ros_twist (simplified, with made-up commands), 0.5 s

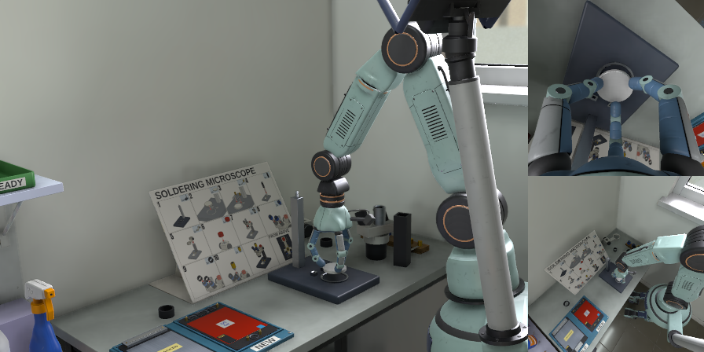R 293 -87 64, -1 0 -100, 40 91 0, 42, tips 0 -29 146, 25 15 146, -25 14 146. Base. Camera -146 1405 673, 37 -90 -24, -93 -37 -4

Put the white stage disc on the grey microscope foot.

twist: {linear: {x: 0.001, y: 0.000, z: -0.034}, angular: {x: 0.00, y: -0.01, z: 0.00}}
gripper: {position: 0.027}
thumb: {thumb_x: 0.000, thumb_y: 0.000, thumb_z: 0.000}
index: {index_x: 0.000, index_y: 0.000, index_z: 0.000}
middle: {middle_x: 0.000, middle_y: 0.000, middle_z: 0.000}
cmd_vel: {linear: {x: 0.000, y: 0.000}, angular: {z: 0.000}}
